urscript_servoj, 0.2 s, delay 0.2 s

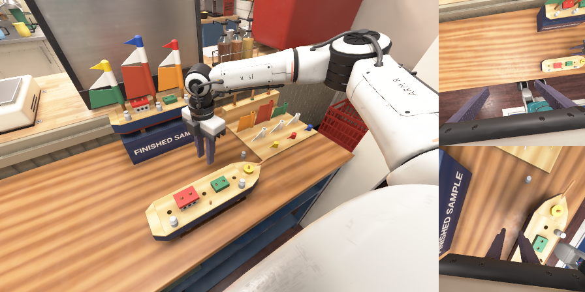R joints 99 40 -108 90 -83 78 -56, 505 -221 109, -1 1 -100, -97 -25 1, 35. L joints 151 31 -123 64 134 -115 29, 433 270 516, 0 0 -100, 0 -100 0, 128. Torso joints 364. Base. Head -32 44. Camera 140 -44 547, 61 -38 -69, -53 -85 0
servoj([1.7236, 0.7050, -1.8890, 1.5784, -1.4434, 1.3546, -0.9832]) # right
rq_move(186) # right
servoj([2.6357, 0.5330, -2.1450, 1.1206, 2.3443, -2.0104, 0.4984]) # left
rq_move(0) # left
set_torso([0.364])
set_base([0.000, 0.000, 0.0000])
set_head([-0.5628, 0.7679])

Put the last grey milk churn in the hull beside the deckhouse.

servoj([1.6776, 0.8652, -1.9132, 1.4845, -1.4733, 1.3181, -1.2275]) # right
servoj([2.6353, 0.5315, -2.1450, 1.1179, 2.3442, -2.0124, 0.4970]) # left
set_head([-0.5601, 0.7664])
